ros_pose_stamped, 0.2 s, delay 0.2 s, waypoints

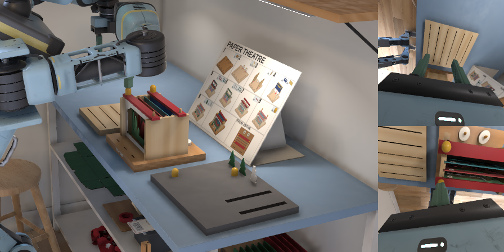R 447 89 965, 0 0 -100, 41 -91 0, 0. L 449 302 1002, -1 0 -100, 100 6 -1, 55. Base. Camera -74 -1633 1535, 36 86 -36, 93 -37 3
right_pose: {position: {x: 0.4469, y: 0.0894, z: 0.9653}, orientation: {x: -0.978, y: -0.208, z: 0.000, w: 0.000}}
right_gripper: {position: 0.0000}
left_pose: {position: {x: 0.4487, y: 0.3018, z: 1.0024}, orientation: {x: -0.685, y: -0.728, z: 0.001, w: 0.004}}
left_gripper: {position: 0.0545}
base: {forward: 0.0000, left: 0.0000, turn_left: 0.000}

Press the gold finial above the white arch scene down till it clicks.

right_pose: {position: {x: 0.4477, y: 0.0890, z: 0.9500}, orientation: {x: -0.978, y: -0.207, z: 0.001, w: -0.001}}
left_pose: {position: {x: 0.4489, y: 0.3016, z: 1.0018}, orientation: {x: -0.683, y: -0.731, z: 0.001, w: 0.004}}
base: {forward: -0.0003, left: -0.0005, turn_left: 0.001}
